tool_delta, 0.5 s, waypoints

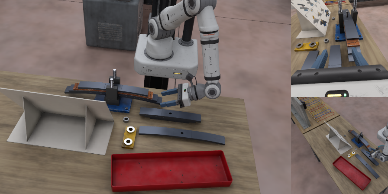R 137 963 1057, -91 40 10, 11 0 99, 66. Base. Camera 1059, 4 67 74, 100 -6 0

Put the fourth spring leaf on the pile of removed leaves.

R598547654500500500500 B500500500
